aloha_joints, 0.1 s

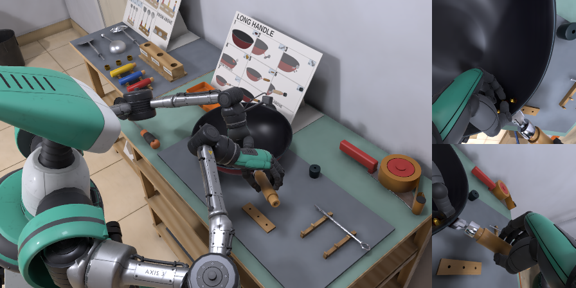R joints 104 39 -75 118 41 -104 66, 576 -123 135, 16 -28 -95, 98 -7 19, 24, tips 15 26 124, 21 65 126, 4 66 125, -12 66 121, -28 62 109. L joints 85 28 -56 85 88 -86 125, 588 -17 75, -18 -91 -38, -18 -35 92, 0, tips 17 -36 106, 19 -56 107, 6 -43 69, -10 -41 61, -22 -40 56. Torso joints 108. Base. Camera 262 -768 952, 21 70 -68, 93 -36 -8
[1.480, 0.497, -0.986, 1.489, 1.544, -1.501, 2.174, 0.00, 0.017, -0.036, 0.106, 0.019, -0.056, 0.107, 0.006, -0.043, 0.069, -0.010, -0.041, 0.061, -0.022, -0.040, 0.056, 1.820, 0.685, -1.315, 2.051, 0.715, -1.816, 1.154, 0.25, 0.015, 0.026, 0.124, 0.021, 0.065, 0.126, 0.004, 0.066, 0.125, -0.012, 0.066, 0.121, -0.028, 0.062, 0.109, 0.108, 0.000, 0.000, 0.000]

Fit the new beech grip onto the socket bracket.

[1.480, 0.496, -0.986, 1.488, 1.544, -1.500, 2.174, 0.00, 0.018, -0.044, 0.103, 0.021, -0.048, 0.103, 0.006, -0.043, 0.068, -0.010, -0.041, 0.060, -0.021, -0.040, 0.055, 1.819, 0.673, -1.318, 2.044, 0.711, -1.819, 1.158, 0.10, 0.017, 0.056, 0.113, 0.020, 0.048, 0.120, 0.004, 0.057, 0.121, -0.012, 0.063, 0.121, -0.028, 0.062, 0.109, 0.108, 0.000, 0.000, 0.000]
